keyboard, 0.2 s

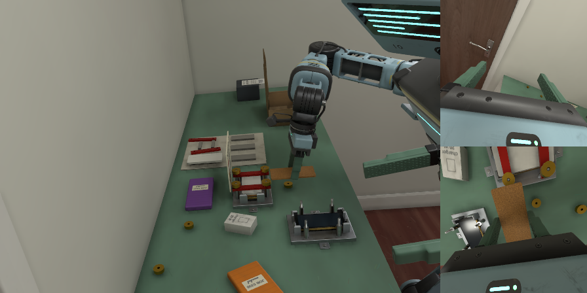R 145 586 1034, -21 98 1, 4 0 100, 57. L 156 277 384, -98 18 9, 4 -27 96, 110. Base. Camera 1506, -5 43 90, 99 11 0

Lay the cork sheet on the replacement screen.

R> d16 f1 s55 x3
